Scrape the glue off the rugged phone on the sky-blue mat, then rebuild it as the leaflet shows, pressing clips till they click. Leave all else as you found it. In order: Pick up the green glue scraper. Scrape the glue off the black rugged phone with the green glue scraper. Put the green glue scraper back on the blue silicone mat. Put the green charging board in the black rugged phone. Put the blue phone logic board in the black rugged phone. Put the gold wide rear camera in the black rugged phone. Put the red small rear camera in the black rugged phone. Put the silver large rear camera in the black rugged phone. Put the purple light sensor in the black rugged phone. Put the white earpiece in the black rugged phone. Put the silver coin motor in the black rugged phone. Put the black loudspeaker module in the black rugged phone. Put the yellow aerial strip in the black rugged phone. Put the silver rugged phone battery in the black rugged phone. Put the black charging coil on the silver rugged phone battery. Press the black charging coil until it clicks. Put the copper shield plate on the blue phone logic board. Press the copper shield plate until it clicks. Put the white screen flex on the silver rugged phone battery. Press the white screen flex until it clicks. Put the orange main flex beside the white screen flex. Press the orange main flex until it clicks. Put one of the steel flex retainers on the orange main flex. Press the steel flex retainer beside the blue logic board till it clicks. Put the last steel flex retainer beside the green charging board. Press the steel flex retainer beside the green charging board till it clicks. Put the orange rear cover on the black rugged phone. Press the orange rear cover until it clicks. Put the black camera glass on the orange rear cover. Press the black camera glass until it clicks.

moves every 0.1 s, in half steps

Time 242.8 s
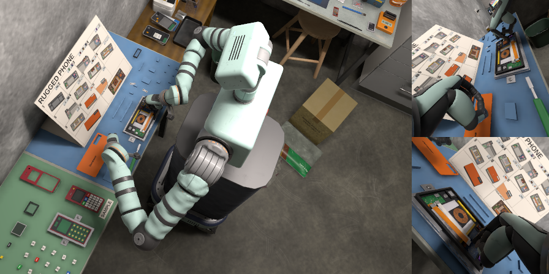C567 R504868426500600500406500533000t517537567i515540605m505537563e553823488 L470860378500600500529500404000t514465588i516457590m505463551e504817288

Li501497502m500499500
R504498498 Lt500502501i500498501m500500503
Lt501491495i501508494m500501505
R504498498 Lt503481487i504518485
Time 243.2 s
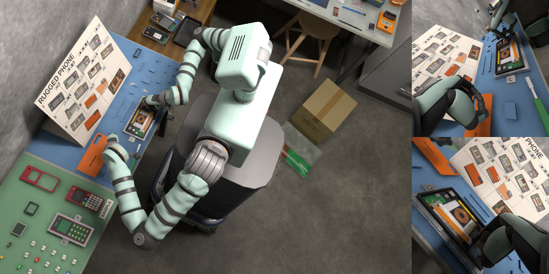C567 R505869425500600500406500533000t517537567i515540605m505537563e554823488 L470860378500600500529500404000t515466588i516456590m505463554e504817288

R504498498 Lt505477480i506521479m500500501
R503498497 Lt505480484i506518484m500500498
Lt504484487i505515487
R504496498 Lt503488491i504512491m500500498
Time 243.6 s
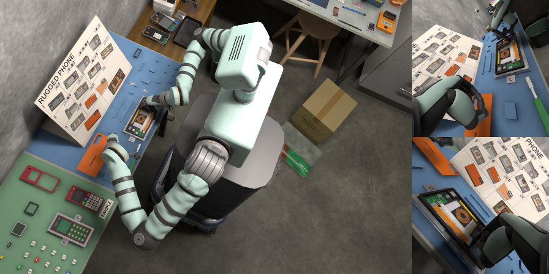C567 R505869425500600500406500533000t517537567i515540605m505537563e554824487 L470860378500600500529500404000t515464588i516457590m505463554e504817288

R504496498 Lt502492494i503508494m500500498
Lt501496497i502504497m500500498
R502496499 Lt500501500i501500500m500499498
R502492499 Lt500503501i501497502m500499499
